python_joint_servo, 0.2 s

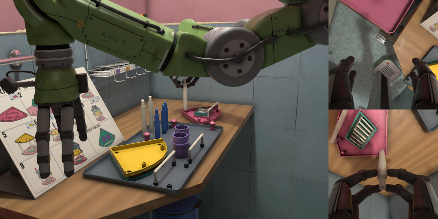R joints 14 27 39 34 26 -99 -43, 681 -366 132, 26 -14 -96, 51 86 1, 15, tips 18 -17 131, 18 14 131, -18 11 130, -18 -11 130. L joints 46 -36 92 59 114 155 -156, 330 451 197, 0 0 -100, 71 -70 0, 126, tips 18 74 147, 18 -74 147, -18 -74 147, -18 74 147. Torso joints 763. Base. Camera -141 731 409, 63 -73 -27, -77 -64 -4
right.servo_j([0.245, 0.469, 0.673, 0.585, 0.459, -1.730, -0.750])
right.gripper.move(0.015)
right.move_thumb(0.018, -0.017, 0.131)
right.move_index(0.018, 0.014, 0.131)
right.move_middle(-0.018, 0.011, 0.130)
right.move_ring(-0.018, -0.011, 0.130)
left.servo_j([0.800, -0.620, 1.611, 1.025, 1.998, 2.699, -2.720])
left.gripper.move(0.126)
left.move_thumb(0.018, 0.074, 0.147)
left.move_index(0.018, -0.074, 0.147)
left.move_middle(-0.018, -0.074, 0.147)
left.move_ring(-0.018, 0.074, 0.147)
torso.move(0.763)
base.move(0.000, 0.000, 0.000)

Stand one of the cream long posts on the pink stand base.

right.servo_j([0.245, 0.472, 0.645, 0.581, 0.441, -1.691, -0.765])
right.gripper.move(0.000)
right.move_thumb(0.018, -0.015, 0.130)
right.move_index(0.018, 0.011, 0.129)
right.move_middle(-0.018, 0.010, 0.130)
left.servo_j([0.799, -0.620, 1.610, 1.024, 1.998, 2.698, -2.720])
